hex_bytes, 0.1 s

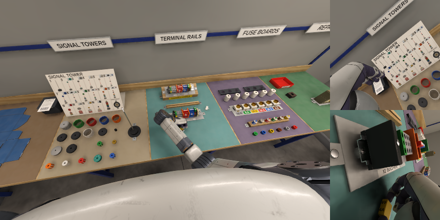R 119 703 334, 34 87 -37, 76 -3 64, 13, tips 16 26 106, 18 66 107, 6 43 70, -10 40 62, -21 39 56. L -549 180 177, 0 100 0, 15 0 -99, 96, tips 15 12 123, 21 -106 124, 4 -106 125, -13 -107 122, -28 -104 102. Base. Head -9 54. Camera 702, 0 81 58, 100 0 0

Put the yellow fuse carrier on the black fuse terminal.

7D98007BC800800800FFF8008008008008008008008008008018007ED7FE7FF7F4800800800800800800000800800800800800800800800800800800800800800800800800800800800
